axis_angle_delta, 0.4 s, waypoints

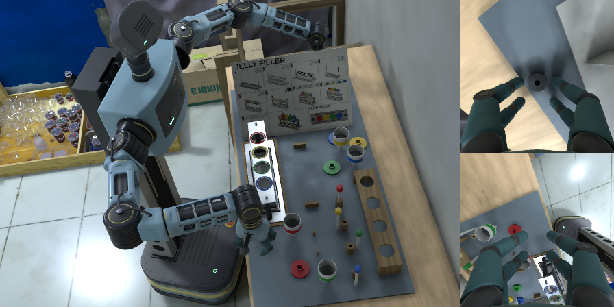R 461 -359 245, 0 -1 -100, -100 1 0, 27, tips 18 -22 131, 19 22 131, -19 22 131, -19 -22 131. L 478 525 26, 0 -1 -100, -18 -98 1, 41, tips 19 29 131, 19 -28 131, -19 -28 131, -19 28 131. Base. Camera 764 -1027 1601, -27 56 -79, 96 26 -14

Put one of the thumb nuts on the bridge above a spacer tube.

right gripper: 2.7; thumb: 0.0 -0.1 0.0; index: 0.0 0.0 0.0; middle: 0.0 0.0 0.0; ring: 0.0 0.0 0.0
left position: 0.0 0.0 -0.1; rotation: 0.64 -0.70 0.33 0.1; gripper: 3.0; thumb: 0.0 -0.6 0.0; index: 0.0 0.5 0.0; middle: 0.0 0.6 -0.1; ring: 0.0 -0.5 -0.1
base: 0.0 0.0 0.0
